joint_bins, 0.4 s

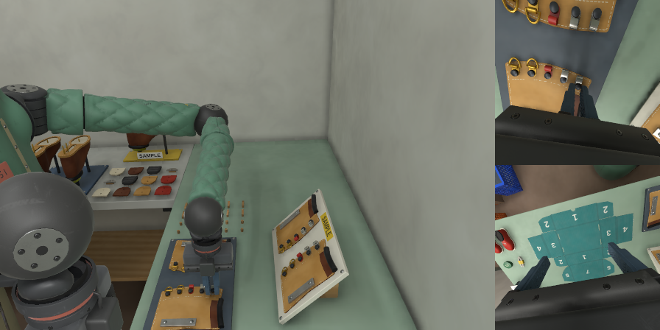R joints 6 105 1 122 106 -87 31, 548 -541 323, 0 0 -100, 0 100 0, 110. L joints 78 22 -95 112 76 -86 1, 611 -88 35, 0 0 -100, 100 1 0, 11. Torso joints 635. Base. Camera 734 -809 707, -3 90 -43, 100 1 -4

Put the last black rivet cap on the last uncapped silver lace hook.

128 128 128 128 128 128 128 255 127 128 128 128 127 128 128 1 128 128 128 128
